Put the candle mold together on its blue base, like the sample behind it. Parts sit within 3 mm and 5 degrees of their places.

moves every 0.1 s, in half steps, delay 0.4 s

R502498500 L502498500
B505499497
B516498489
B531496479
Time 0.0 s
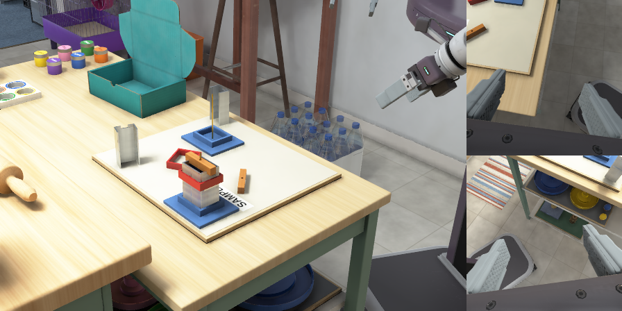C529 R572615664476573436403487520094e604507689 L578628547445573540571516569094e622520540

B545494470
R486504500 B554492464
L490502502 B556492462
B553492464
B545493469
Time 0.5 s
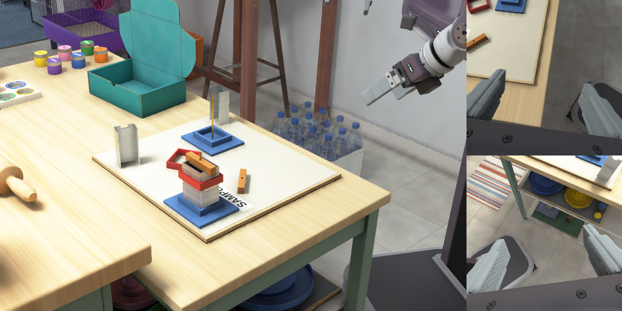C529 R564614667473573438404486526094e596507690 L564627550447573543575516565094e606520540

B532495478
B516498488
hold
hold
hold
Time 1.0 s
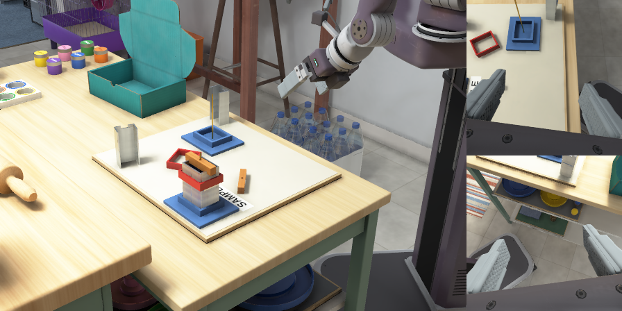C529 R541615675466573441408487537094e579507694 L527628559453573549582515555094e570520545

hold
R492502501
hold
hold
L504498499
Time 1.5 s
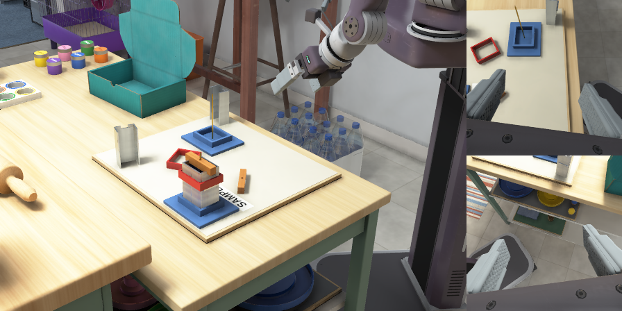C529 R543615675465573441408487537094e578507694 L528628559453573550582516555094e569520545

hold
hold
L482500488500494498460
L463500477497486496460
L446502473497476494460
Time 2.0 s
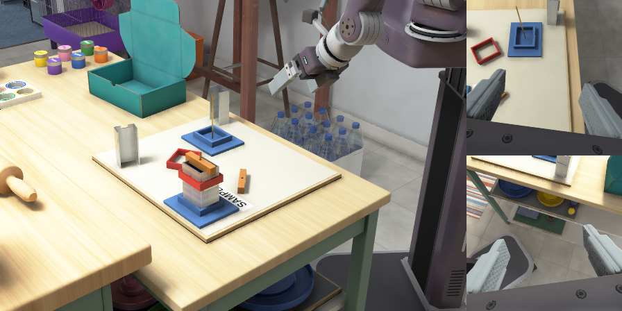C529 R542615675466573441408487537094e578507694 L527628559453573550582516555094e568520545

L437502478497468494468
L429502483497464492500
L428502490497462492500
L427504496497462492500
L427504500497462492500
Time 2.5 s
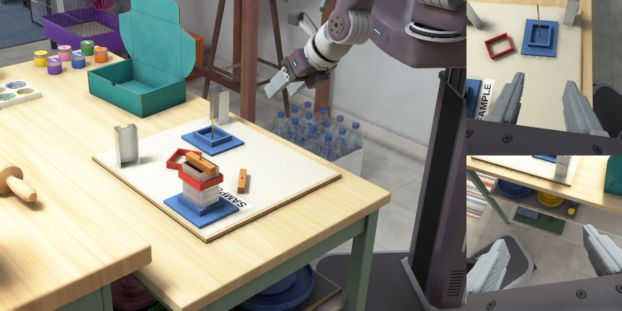C529 R542615675466573441408487537094e578507694 L516629554449575541573513567026e565521547

L430504503497462492500
L430504505499462494500
L428504508501462494500
L429504510501462494500
L429504514501462496500
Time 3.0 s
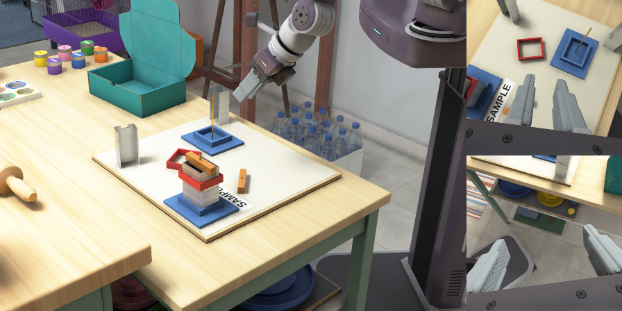C529 R542615675466573442408487537094e578507694 L497630553444580522548510587026e557522555

L429504514502462498500
L429504514502462498500
L429504516502462498500
L427504516502462500500
L427506516502462502500
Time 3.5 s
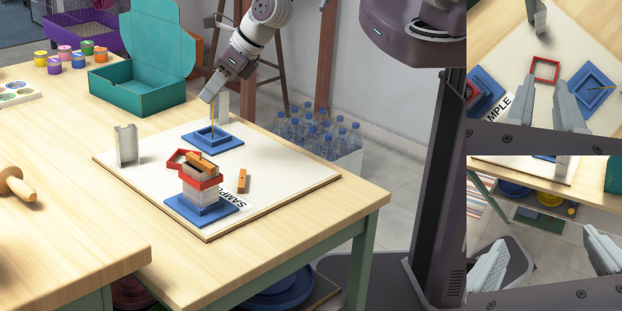C529 R542615675466573441408487537094e578507694 L478632556444583505517506598026e547527565

L427506516503464506500
L429506514502464512500
L431506511500466516500
L437506511498468518500
L446512505498476514500
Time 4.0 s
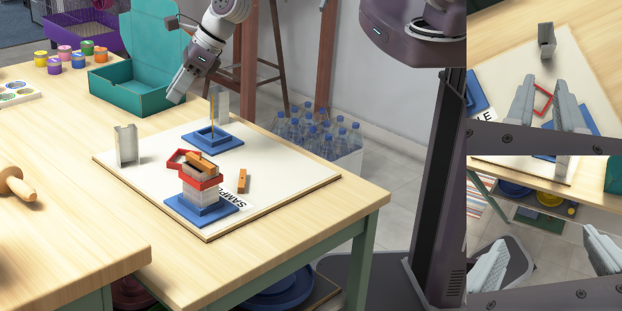C529 R542615675466573441408487537094e578507694 L459634561445583488484503599026e538536573

L458514502497484510500
L476510499
hold
hold
L502496500
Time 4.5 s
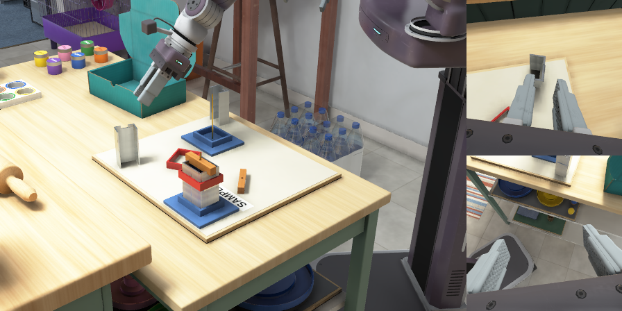C529 R542615675466573441408487537094e578507694 L444638563441576474460500592026e534552580

hold
L500502498
L491514491
L480528487
L471544480
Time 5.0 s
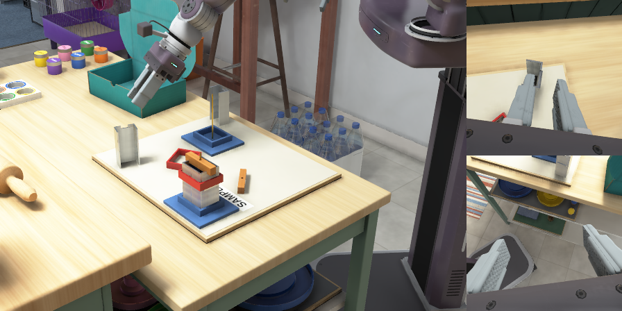C529 R542615675466573441408487537094e578507694 L442638563440576474460500591026e533554580

L467552478
L476548483500500502500
L487536492
L496518497
L502506500
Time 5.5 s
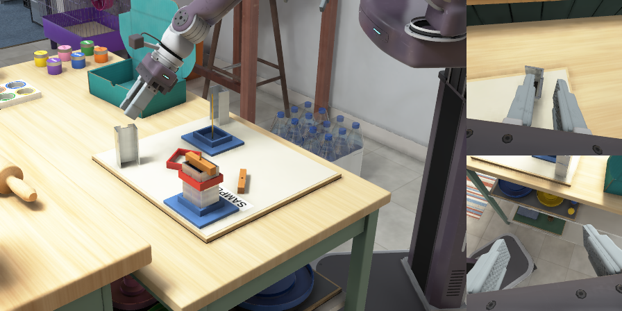C529 R542615675466573441408487537094e578507694 L436647559441576473459500591026e528564578

hold
hold
hold
hold
L504498499
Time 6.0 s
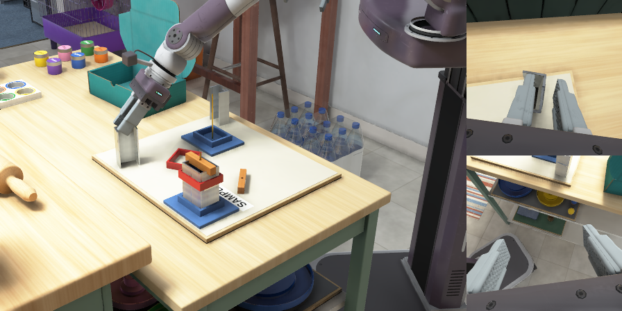C529 R542615675466573441408487537094e578507694 L434652558440575473459500591026e527570577

L504496499
hold
hold
hold
L504498499502500500474
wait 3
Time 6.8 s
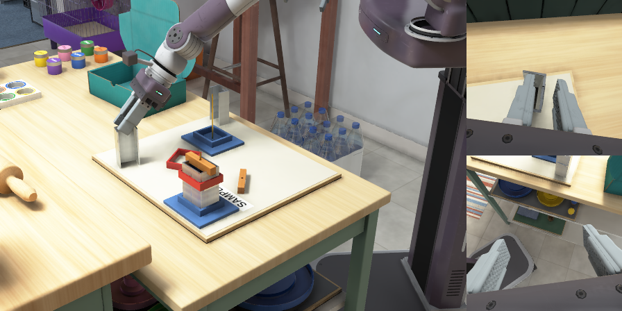C529 R542615675466573441408487537094e578507694 L434652558440575473460500591026e527570577

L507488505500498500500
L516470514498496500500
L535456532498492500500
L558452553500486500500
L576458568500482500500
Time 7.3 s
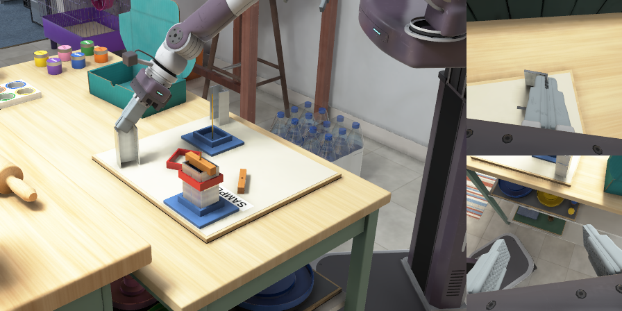C529 R542615675466573441408487537094e578507694 L435652558440576474459499591003e527569577

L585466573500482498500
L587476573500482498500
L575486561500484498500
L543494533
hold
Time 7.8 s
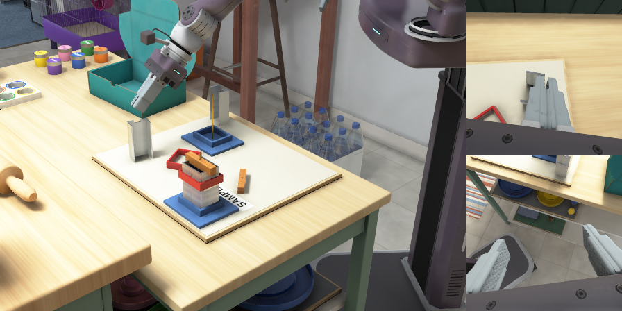C529 R542615675466573441408487537094e578507694 L447642570442575468450499587000e536554587

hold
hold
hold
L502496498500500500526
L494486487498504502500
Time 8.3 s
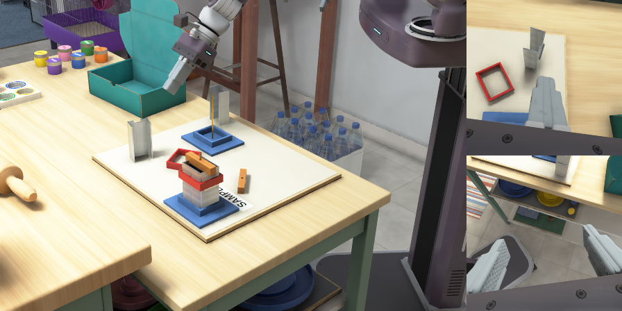C529 R542615676466573441408487537094e578507694 L458639581446575463443499582000e541550593

L482480472499508504500
L466494456497512506500
L454514446495516509500
L458526455497514508500
L468526470499510506500
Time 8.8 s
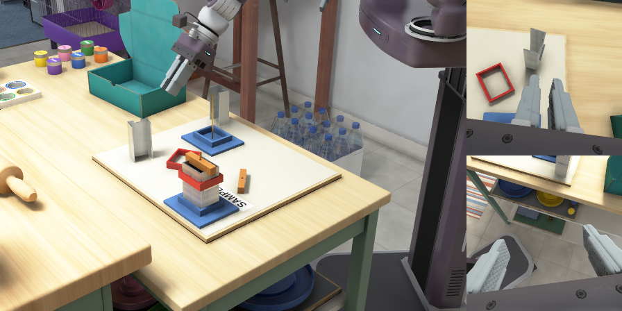C529 R542615676466573441408487537094e578507694 L457638579445575463445500583026e541549591

L482514486
hold
hold
L502498500
L498502498
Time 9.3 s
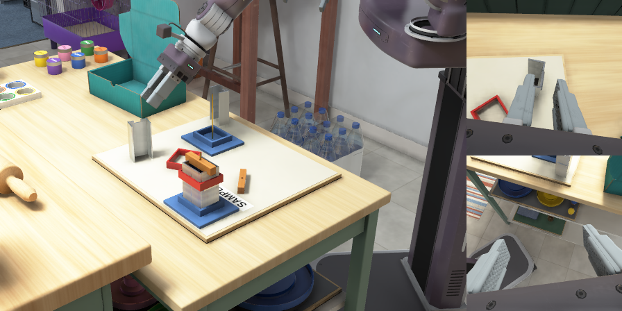C529 R541615675466573441408487537094e578507694 L447642569437571468453499589026e537558585

L483518490
L469534482
L469544482
L478542487
L491526493
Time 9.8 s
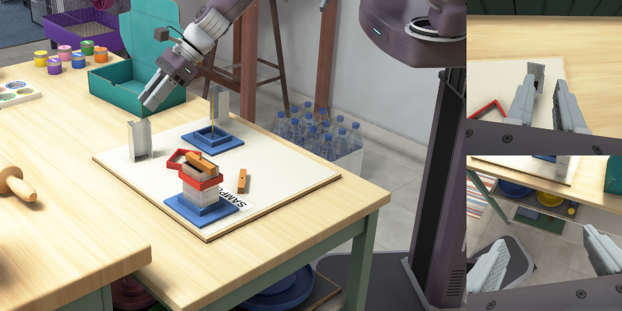C529 R542615675466573441408487537094e578507694 L446643568437571468454499589026e536560585

hold
hold
hold
L502500498500500500474
hold
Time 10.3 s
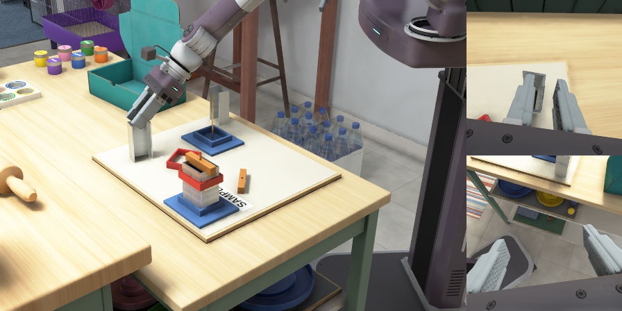C529 R541615675466573441408487537094e578507694 L440652565437571468454499589026e532569583

hold
hold
L504496501
L509482507500498500500
L518466516500496500500
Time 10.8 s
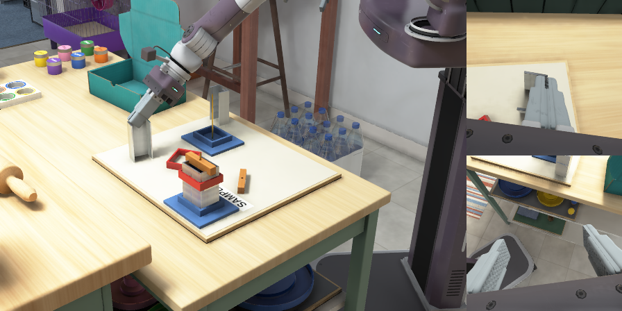C529 R542615675466573441408487537094e578507694 L440652565437571468454499589002e532569583

L537454531500492500500
L555454547500488500500
L567460560498486500500
L573468561498484498500
L579478560500484498500
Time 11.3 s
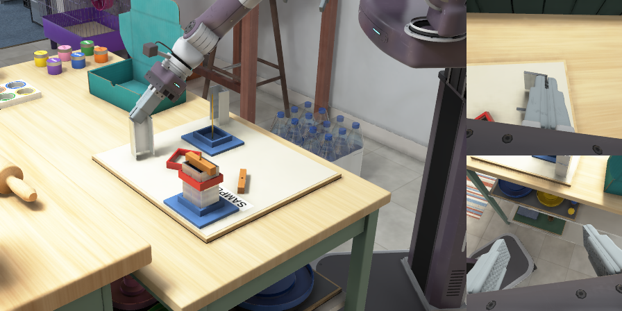C529 R541615675466573441408487537094e578507694 L443648567438571467452499588003e535563586

L582486555500484498500
L585498547500484500500
L584508537500486498500
L567518517500490498500
L546522498
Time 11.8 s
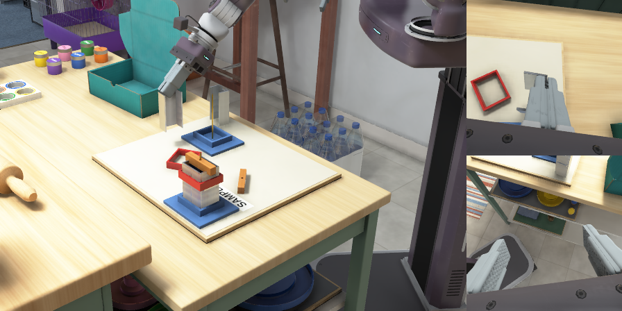C529 R542615676466573441408487537094e578507694 L460640583442570459442499581003e545551597

L525516493500496500500
L509506495500498500500
hold
hold
hold
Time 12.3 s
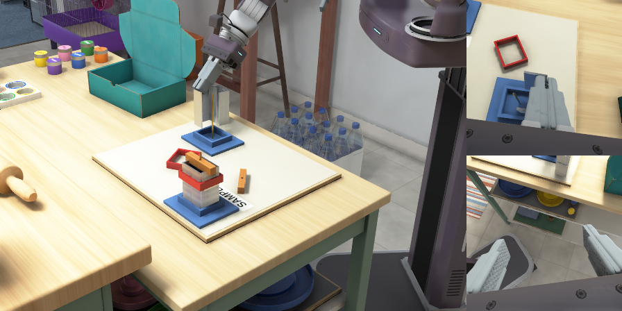C529 R542615676466573441408487537094e578507694 L477643589446571454435500576003e551550601

L504502499
L504506501
L504510501500502502500
L502510500
L502510498
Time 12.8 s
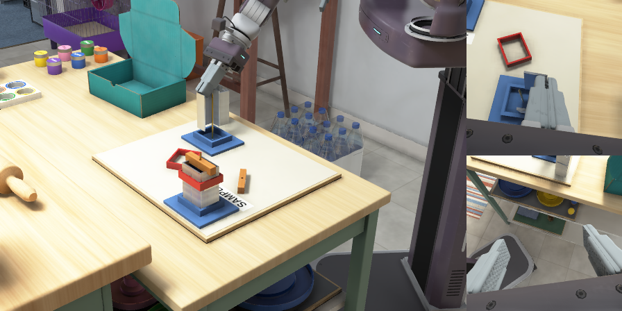C529 R542615676466573441408487537094e578507694 L477644589447571454434500575003e550551601

L502508498
L502510500
L502510500
L502510500
L502508498
